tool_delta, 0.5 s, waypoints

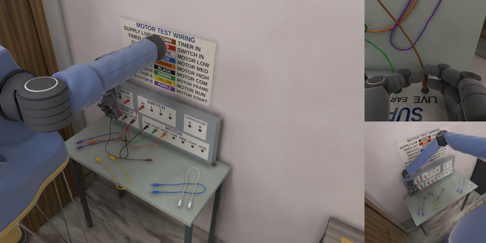R -383 1091 1460, 7 99 10, -81 0 59, 0, tips 0 -13 160, 15 4 160, -15 14 161. Camera 1178, 2 61 79, 100 -3 0

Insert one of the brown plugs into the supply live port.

R483502502500500500499t500520486i500485490m500482490
